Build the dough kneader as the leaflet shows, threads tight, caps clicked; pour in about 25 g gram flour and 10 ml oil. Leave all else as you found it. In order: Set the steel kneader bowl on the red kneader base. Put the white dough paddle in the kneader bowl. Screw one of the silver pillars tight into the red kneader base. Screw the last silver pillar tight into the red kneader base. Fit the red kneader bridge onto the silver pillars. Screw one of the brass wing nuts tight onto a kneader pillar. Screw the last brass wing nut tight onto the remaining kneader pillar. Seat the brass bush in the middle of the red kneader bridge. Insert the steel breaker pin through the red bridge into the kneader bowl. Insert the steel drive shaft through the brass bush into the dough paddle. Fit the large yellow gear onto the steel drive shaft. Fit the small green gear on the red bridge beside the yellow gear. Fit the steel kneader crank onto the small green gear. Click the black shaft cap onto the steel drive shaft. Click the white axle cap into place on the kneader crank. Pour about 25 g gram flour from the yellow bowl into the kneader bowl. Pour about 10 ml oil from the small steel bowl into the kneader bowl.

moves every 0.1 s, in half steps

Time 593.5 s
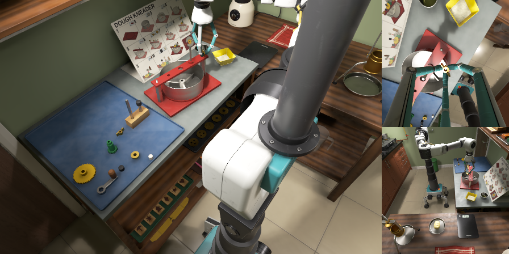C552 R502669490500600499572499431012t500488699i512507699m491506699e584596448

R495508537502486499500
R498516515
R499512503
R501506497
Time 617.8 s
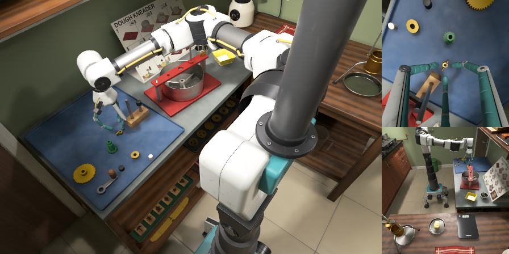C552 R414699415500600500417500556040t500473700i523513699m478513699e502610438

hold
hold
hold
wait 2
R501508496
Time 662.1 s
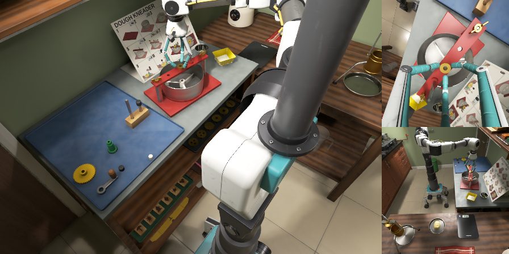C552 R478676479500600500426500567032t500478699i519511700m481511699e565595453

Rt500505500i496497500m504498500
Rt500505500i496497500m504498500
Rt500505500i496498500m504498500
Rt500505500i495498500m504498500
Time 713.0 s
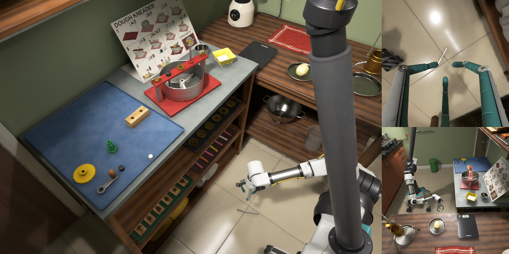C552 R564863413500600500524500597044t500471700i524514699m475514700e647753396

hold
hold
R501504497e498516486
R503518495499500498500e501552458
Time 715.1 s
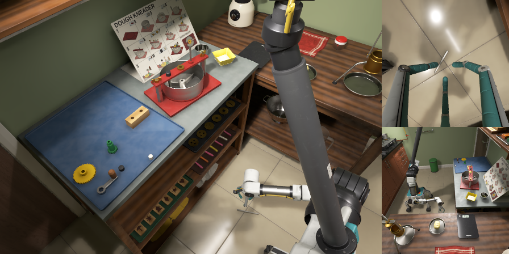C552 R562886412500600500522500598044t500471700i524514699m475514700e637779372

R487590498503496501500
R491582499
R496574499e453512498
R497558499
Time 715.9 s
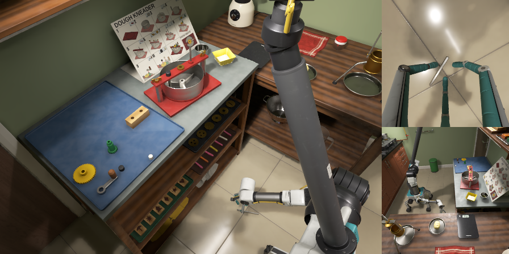C552 R560907412500600500520500598044t500471700i524514699m475514700e625783370

hold
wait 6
R501498502
hold
hold
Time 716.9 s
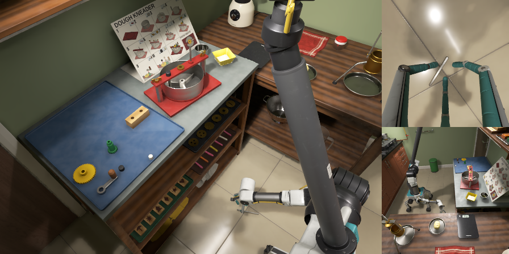C552 R560907412500600501520499598044t500471700i524514699m475514700e624783370

hold
R513500496
R532504494
R559512488
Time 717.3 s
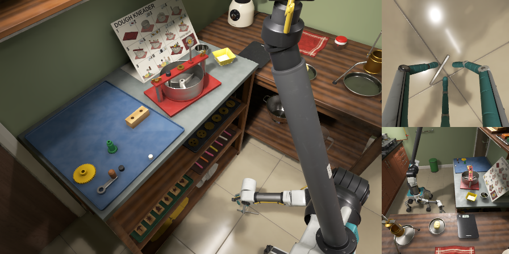C552 R562908412500600501520500598044t500471700i524514699m475514700e625783370

R581518485500502500500
R599524481
R603526480500504500500
R593524483
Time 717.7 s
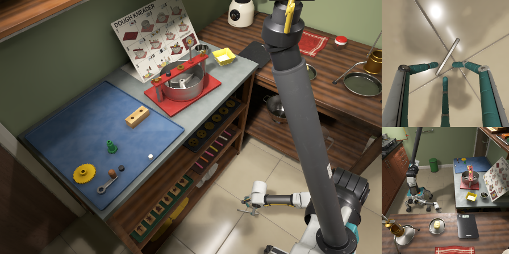C552 R578912409500600500522500598044t500471700i524514699m475514700e635782367

R577518484
R549512491
R526508496
hold
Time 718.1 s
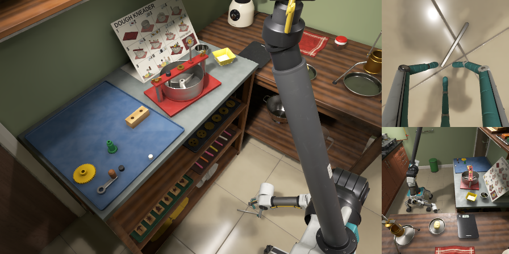C552 R586915408500600500522500597044t500471700i524514699m475514700e640780366

R502500499
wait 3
R487498500t500502499i498499499m503498499
R470498503t500508498i490494498m510494497
R440498509t500502500i497498500m503498500e450514514
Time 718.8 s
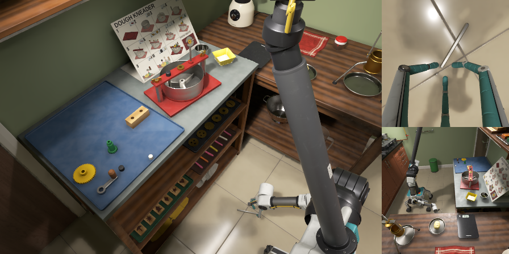C552 R585915408500600500522500597035t500475698i521512698m480512698e639781366

R416498514t500508499i491495498m509495498e428516518
R399498517t500497501i505503501m495503501
R392498517m495503501
R404500516
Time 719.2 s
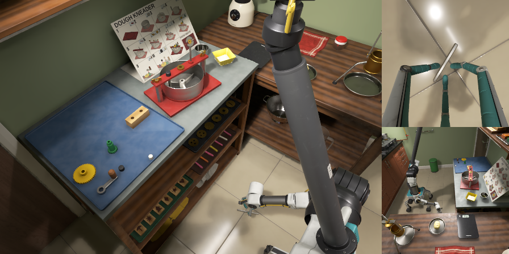C552 R570915410500600500522500597036t500475699i521512699m479512699e627784368

R422506512i502501501
R452516507
R474522504
R492520502
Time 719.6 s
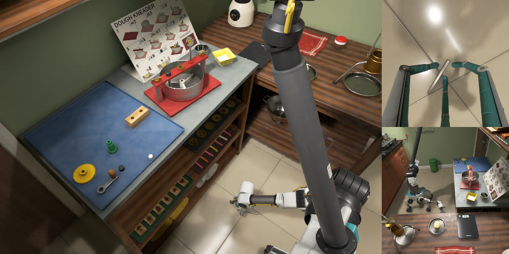C552 R559918412500600500522500597039t500474699i523513700m478513699e615785369

R498512501
R500504500
hold
hold
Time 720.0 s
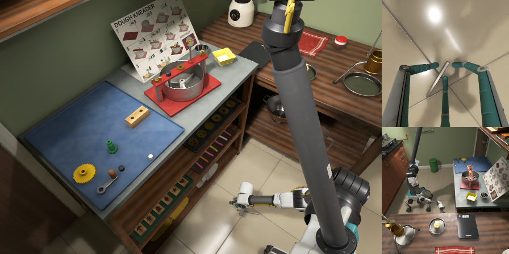C552 R559920412500600500522500597039t500474699i523513700m478513699e612785369

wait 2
R500500500
R500506500
R499508498
R499510498
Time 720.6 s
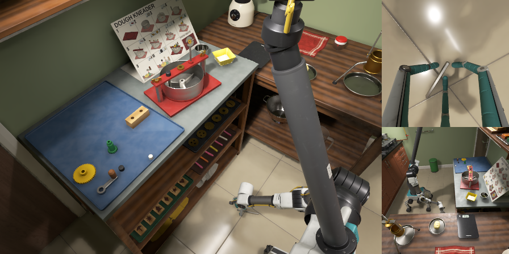C552 R559921412500600500522500597039t500474699i523513700m478513699e611785369

hold
hold
hold
R501504497500502500500i501501501m499501501
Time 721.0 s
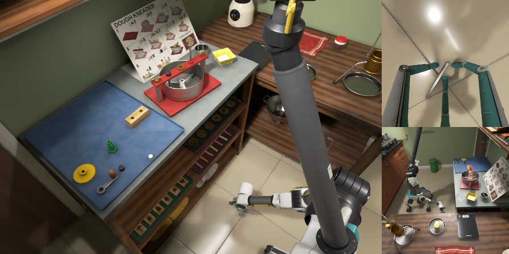C552 R559921412500600501522500598039t500474699i522513699m478512699e610785369

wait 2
Rt500500501i501501501
Rm499502501
hold
Rt500499501i502501501
R501504497t500505500i496498500m503498500
R501502497m504498500
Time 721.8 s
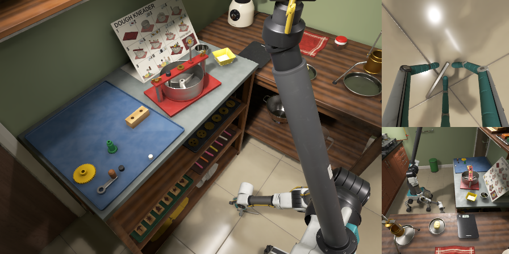C552 R559921412500600500523500597039t500475700i522513700m478513699e610785369

Rt500506500i496497500
Rt500506500i496496500m504497500
Rt500506500i496496500m504497500
Rt500506500i496497500
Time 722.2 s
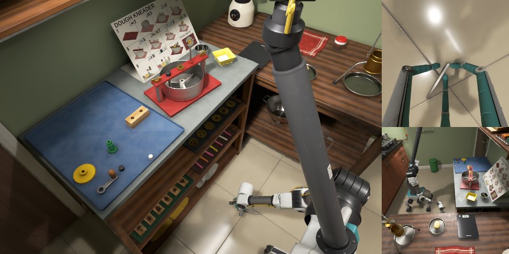C552 R559921412499600500523500597029t500478700i519511700m483510699e611785369

R503502501t500507499i495497500m504498500
Ri495497500m504498500
Rt500507499i495497500m504498500
Rt500505500i495499500m504498500
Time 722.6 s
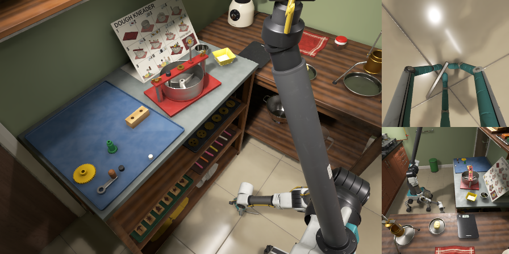C552 R559921412499600500523500597018t500484699i515506700m487507699e610785369

Rt500499500i495499500m504498500
Rt500499500i494499500m505498500
Ri494498500m505498500
R503498497i494498500m505498500
R503494497i494498500m506498500
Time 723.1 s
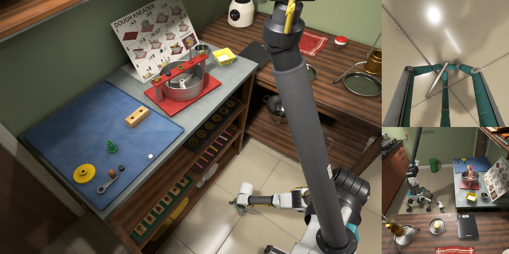C552 R559921412499600501523499597013t500483700i511505700m492505700e611785369

R505488496i493497499m506497499
R503480497i493497499m505496499
R502474499t500505498i494497497m505496497
R500472500t500510497i489494495m511494495
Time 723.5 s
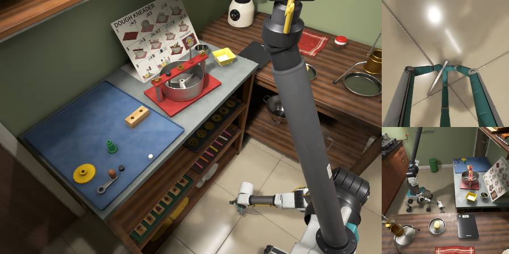C552 R559919412500600500523500597005t500485699i505502700m495502699e614785369

R501470502t500510497i488494495m512494495
R500472500t500500502i498501501m502501501
R501476497t500500502i498501501m502501501
R499480498t500502501
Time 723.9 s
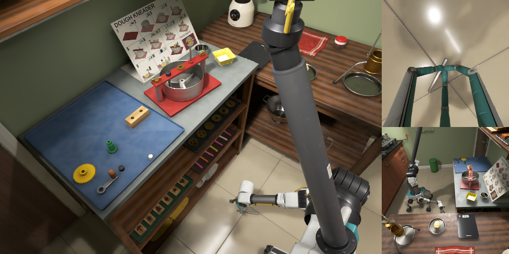C552 R559914412500600500523500597001t500490699i505501700m495501700e617785369

Rt500505500
R500490500t500505500
Rt500505500
Rt500503499i494497498m506497498
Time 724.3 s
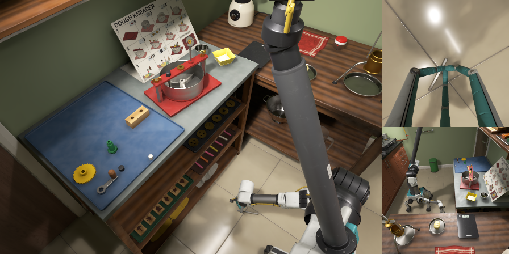C552 R559913412500600500523500597000t500493700i505502701m495502700e619785369

R502498499t500505498i491495497m508495497
hold
Rm508496497
Rt500505498
Ri492496496
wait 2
Rt500501500i497498499m503498499
Rt500480505i517510505m483510505
Rt500447507i535520507m464521507
Rt500430502i566538501m434538501
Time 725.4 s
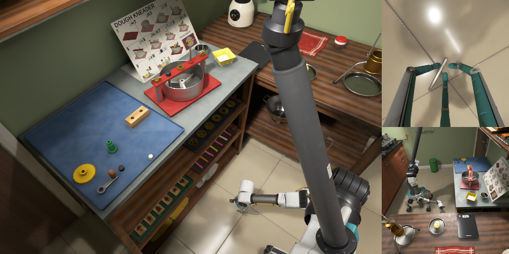C552 R559913412500600500523500597023t500479704i515508704m485508704e619785369

Rt500442495i550529498m451529498
Rt500465493i538523492m462523492
hold
Rt500495498
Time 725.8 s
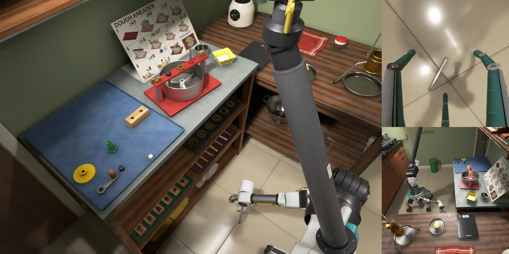C552 R559913412500600500523500597175t500404700i581547701m419547701e619785369

hold
Rt500506499i496498499m504497499
Rt500511500i491495499m510494499
Rt500512500i491494499m509495499
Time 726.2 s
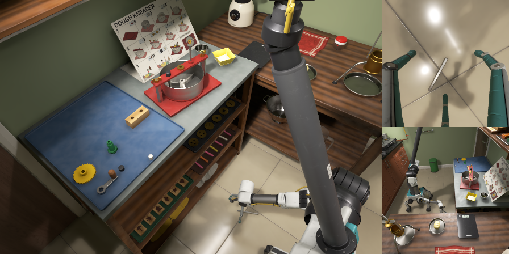C552 R559913412500600500523500597171t500408699i579546700m420546700e619785369

Rt500513500i490494500m509495500
Rt500512500i489494500m511494500
Rt500512500i489494500m511494500
Rt500512500i489494500m510494500
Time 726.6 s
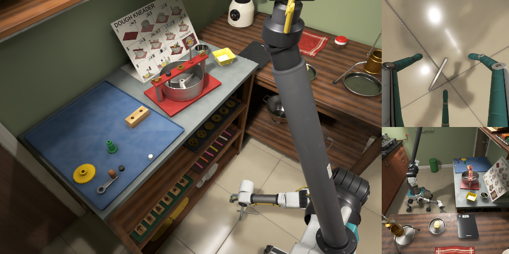C552 R559913412500600500523500597133t500428699i563536699m437537699e619785369

Rt500512500i489493500m511494500
Rt500512500i489493500m511494500
Rt500512500i489494500m511494500
Rt500512500i489494500m511493500
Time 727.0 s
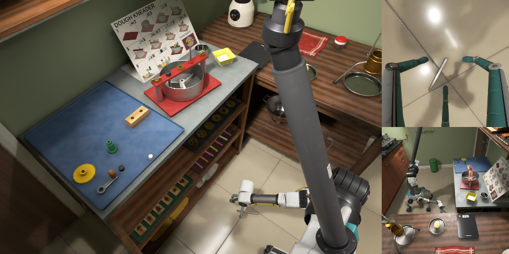C552 R559913412500600500523500597104t500442699i550529699m449530699e619785369

Rt500512500i489494500m511493500
Rt500512492i489494493m510494496
Rt500512481i490494483m510494485
Rt500512471i490494472m511494474
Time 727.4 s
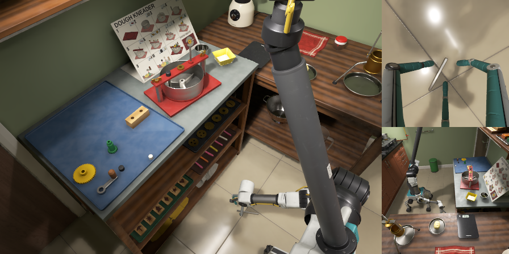C552 R559913412500600500523500597068t500460694i534520694m464521696e619785369

Rt500511478i491495477m510494475
Rt500511489i492495487m508495485
Rt500510498i492495497m508495495
Rt500505500i495497500
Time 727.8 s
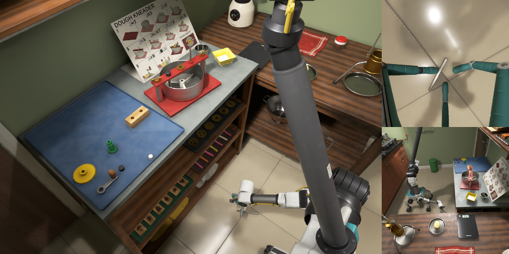C552 R559913412500600500523500597034t500478667i520512667m479512668e619785369

Rt500501500i499500500m501500500
Rt500504498i496498498m504498498
Rt500501500i498499500m502499500
Rt500503499i496498498m504497498
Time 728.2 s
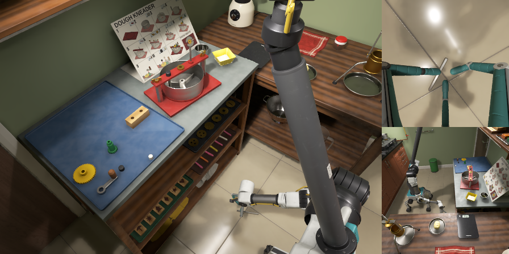C552 R559913412500600500523500597025t500482666i517510667m483510667e619785369

Rt500499501i501500501m500500501
hold
hold
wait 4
R506508498500498500500t500496500i503502500m496502500
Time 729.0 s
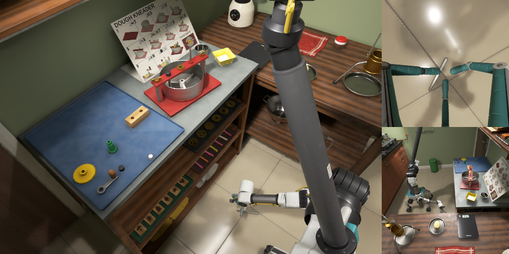C552 R559913412500600500523500597026t500481667i517509668m484509668e619785369

R509520495
R517538493500496500500m497502500
R520546491500496500500i501501500
R517548493500496500500
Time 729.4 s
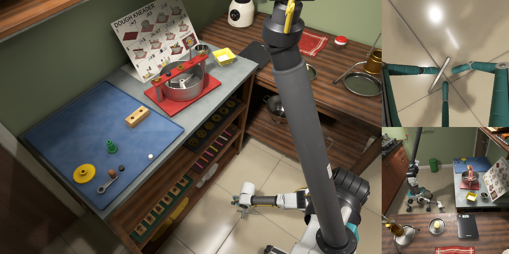C552 R562920411500600500521500598033t500477667i520512668m480512668e616785368

R511542494
R506536498502498499500
R502530499
R499520498
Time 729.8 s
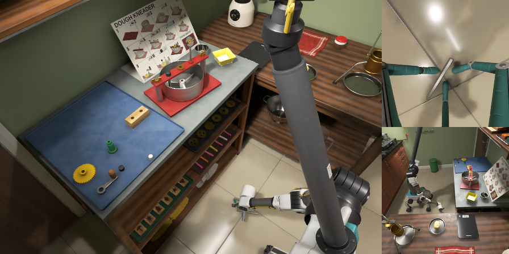C552 R563926411500600500520500598034t500477667i520512668m480512668e609786368

R502512499
hold
hold
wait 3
R500500500
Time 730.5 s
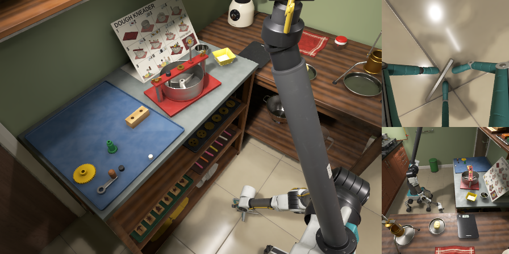C552 R563928411500600501520499598034t500477667i520512668m480512668e606786368

R500504500
R500506500
R500506500
hold
